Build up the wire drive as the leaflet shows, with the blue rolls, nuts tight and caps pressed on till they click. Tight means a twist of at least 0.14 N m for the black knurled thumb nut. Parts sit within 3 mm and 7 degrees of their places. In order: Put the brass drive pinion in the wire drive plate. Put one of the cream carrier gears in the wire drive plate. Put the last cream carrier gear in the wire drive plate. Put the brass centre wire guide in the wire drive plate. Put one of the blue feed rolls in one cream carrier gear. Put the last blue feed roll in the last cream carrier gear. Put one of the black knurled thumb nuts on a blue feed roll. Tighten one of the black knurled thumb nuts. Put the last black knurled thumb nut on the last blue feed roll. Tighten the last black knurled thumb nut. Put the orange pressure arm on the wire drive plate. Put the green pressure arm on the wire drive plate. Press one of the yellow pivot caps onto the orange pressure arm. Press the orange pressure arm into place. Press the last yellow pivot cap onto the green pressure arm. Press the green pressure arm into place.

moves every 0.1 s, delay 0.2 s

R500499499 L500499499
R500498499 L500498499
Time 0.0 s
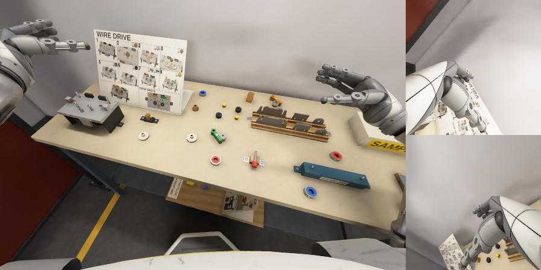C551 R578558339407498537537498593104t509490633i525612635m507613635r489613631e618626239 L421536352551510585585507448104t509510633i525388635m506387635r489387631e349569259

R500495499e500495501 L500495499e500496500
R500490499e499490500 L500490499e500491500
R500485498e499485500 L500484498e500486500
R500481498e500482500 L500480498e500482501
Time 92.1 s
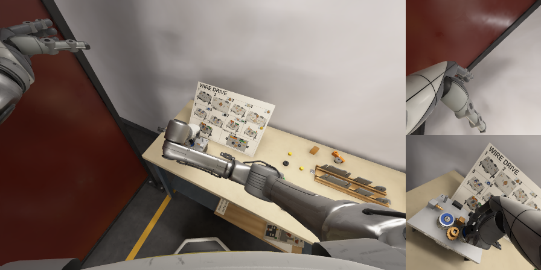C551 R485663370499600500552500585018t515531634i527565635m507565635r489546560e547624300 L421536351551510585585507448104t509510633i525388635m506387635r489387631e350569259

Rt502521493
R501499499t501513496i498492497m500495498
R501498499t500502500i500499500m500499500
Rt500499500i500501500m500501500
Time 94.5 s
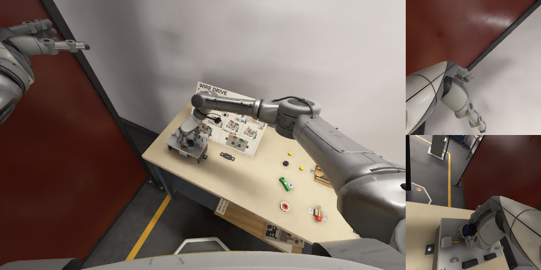C551 R485662370500600502419501442030t515528634i526574636m507573635r489544571e565583331 L421536351551510585585507448104t509510633i525388635m506387635r489387631e349569258

hold
R503498498500499499500
hold
hold
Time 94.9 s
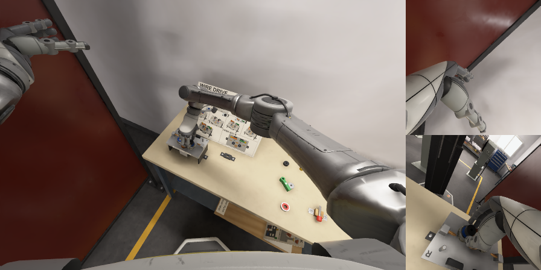C551 R485662369500600501449500414030t515528634i526574636m507573635r489544571e549582332 L421536351551510585585507448104t509510633i525388635m506387635r489387631e350569258

R500500498t500503500i500495499m500497500
R500501498t501504500i500493499m500495500
Rt501504500i500494500m500495500
Rt500499500i500496500m500495500
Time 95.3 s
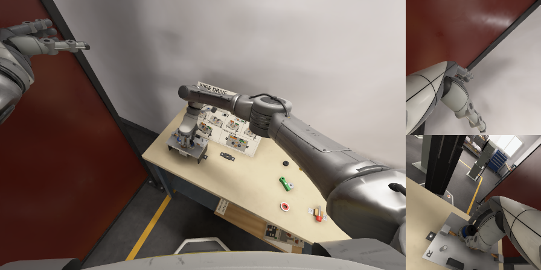C551 R484662369500600500449500414028t515528634i526572636m507573635r489544571e548582332 L421536351551510585585507448104t509510633i525388635m506387635r489387631e349569258

Ri500501500m500495500
R502499499500504500500t500503499i499498499m500499499
R502499499500522500500t501512497i499494498m500496497r500500498e527501502
R502500499500541500500t502519495i499490497m499492496r500500497
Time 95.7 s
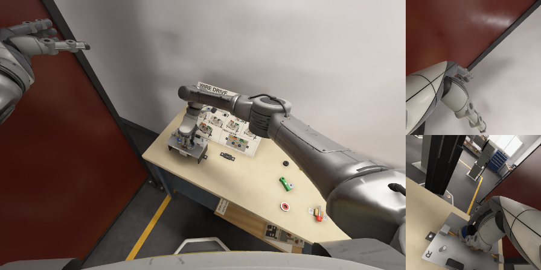C551 R484662369500600500449500414023t515529634i526568636m507567636r489544571e548582332 L421536351551510585585507448104t509510633i525388635m506387635r489387631e349569258

R503499499501553500500t502520494i498489497m499491496r500500497
R503499499501555501500t501519495i498489497r500500497e560500495
R502499498501551502500t501518495r500500497
R502499498500547502500t501517495i498488496r500500497e538506490
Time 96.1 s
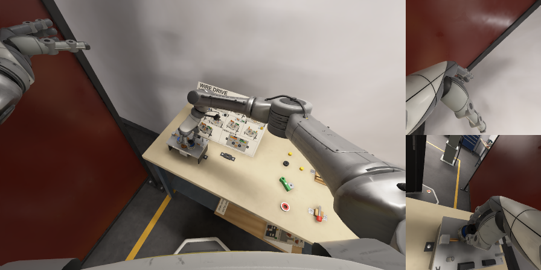C551 R484663369502600500415502448018t516532633i526567635m506566634r489544568e566583331 L421536351551510585585507448104t509510633i525388635m506387635r489387631e350569258

R501500497500545502500t501517495r500501497e531527480
R501500497501545502500t501517494r500501497
R501499497502546501500t501518494m500492497r500501497
R501499497502550501500t501518494
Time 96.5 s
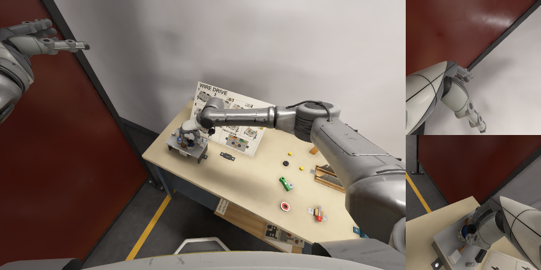C551 R485662369502600499401502514018t516533634i526567635m506566634r489544564e583586327 L421536351551510585585507448104t509510633i525388635m506387635r489387631e349569258

R500499498501554501500t500518494r500501498
R500499498501556500500t500517495
R500499498502555500500t500517494r500501499
R500499498502555499500t500518494
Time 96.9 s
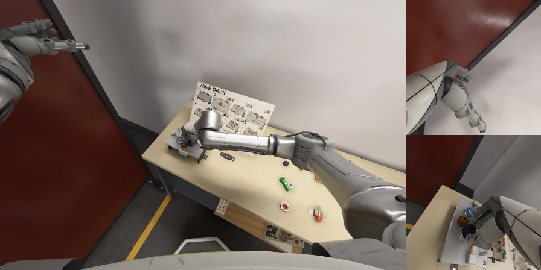C551 R484662369500600499433501574018t516533634i526567635m506567635r489545561e582607314 L421536351551510585585507448104t509510633i525388635m506387635r489387631e349569258

R500499498501556499500t500518494e444518488
R500499499501556499500t500518494
R500499499501550499500t500518494m500492497
R500499498501532499500t500519494
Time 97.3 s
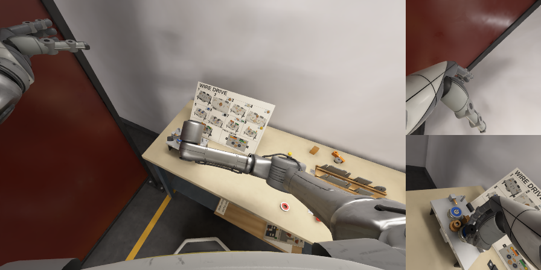C551 R484662369499600499505501600018t516533634i526567635m506566635r489546560e564620305 L421536351551510585585507448104t509510633i525388635m506387635r489387631e349569258

Rt500519495m500493498
Rt500518494
R501499498500500499500t499518494m500493497
Rt499518494
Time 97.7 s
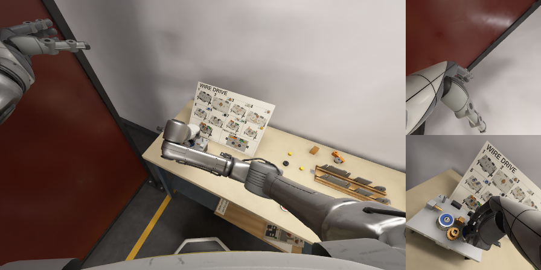C551 R485663369499600500550500587018t516532634i526567635m506566635r489546560e549622302 L421536351551510585585507448104t509510633i525388635m506387635r489387631e350569259

Rt499518494
Rt499513497i499492498m500495498
R501498499t500504499i500498499m500498499e500497504
R501497499t500499500i499500500m500500501
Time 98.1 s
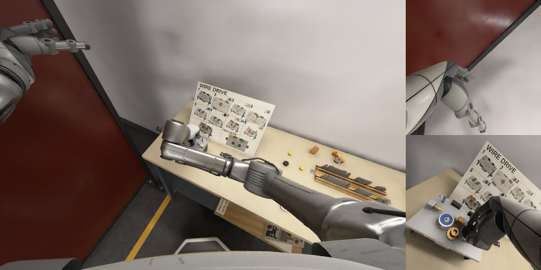C551 R485663369500600500550500587018t516532634i526567635m506566635r489546560e548622302 L421536351551510585585507448104t509510633i525388635m506387635r489387631e349569258

R500497499i499500500m500501500
R500496499500495500500t500499500i500501500
R501497499500476500500m500501499
R502498499500457500500t499497499i500503499m500502499e549493511
